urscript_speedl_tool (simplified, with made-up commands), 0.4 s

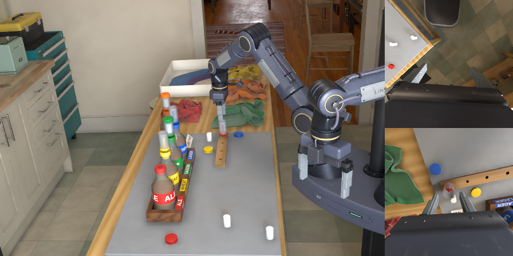R 55 837 1855, 0 100 0, -24 1 -97, 52. L 263 640 972, 0 100 0, 63 0 -78, 110. Base. Camera 1829, -4 43 90, 100 9 0

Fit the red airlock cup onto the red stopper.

right: speedl(in_tool([-0.001, -0.001, 0.100, -0.03, -0.01, 0.00]), a=5)
right: rq_move(135)
left: speedl(in_tool([0.000, 0.000, 0.000, 0.00, 0.00, 0.00]), a=5)
left: rq_move(0)
set_base([0.000, 0.000, 0.000])
